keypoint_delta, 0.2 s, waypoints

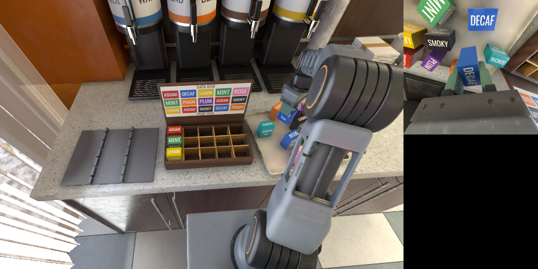R 323 513 508, 0 100 0, -77 1 -64, 32. Base. Head -4 53. Camera 646, 0 80 60, 100 0 0

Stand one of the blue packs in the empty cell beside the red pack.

R476475480500500492500500508 B500500500
